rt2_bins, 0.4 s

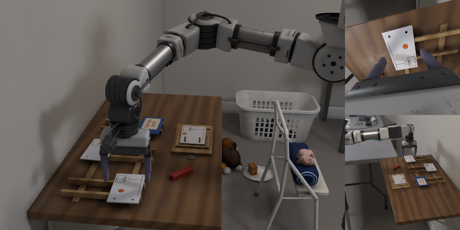R 639 389 54, -1 0 -100, 92 39 -1, 91. Base. Camera 134 1143 604, 41 -82 -39, -89 -46 1

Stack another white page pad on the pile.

0 128 128 127 128 128 128 43 128 128 128
